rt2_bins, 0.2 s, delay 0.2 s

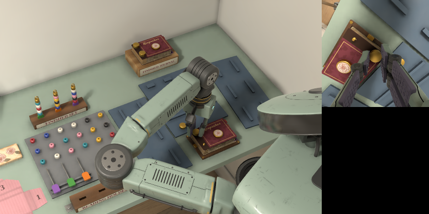R 555 -203 56, 0 0 -100, 96 28 0, 20. Base. Camera -27 692 1328, 42 -52 -74, -76 -64 2

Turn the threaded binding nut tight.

0 128 128 128 128 128 127 225 128 128 128
